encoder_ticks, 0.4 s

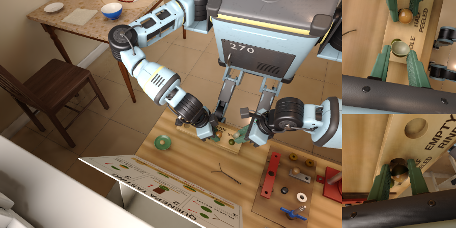R joints 117 30 -110 108 107 -51 126, 402 -28 34, -25 42 -87, -86 -51 0, 28. L joints 104 43 -88 125 80 -62 -8, 398 57 77, 1 -47 -88, -100 -1 0, 27. Torso joints 385. Base. Camera 828 74 743, -50 -34 -80, -47 88 -8
3383,2389,800,3273,3266,1466,3483,28,3230,2534,1047,3469,2962,1348,1955,27,385,0,0,2048

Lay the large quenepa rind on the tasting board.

3384,2389,801,3274,3267,1465,3483,40,3230,2534,1047,3469,2962,1348,1955,21,385,0,0,2048
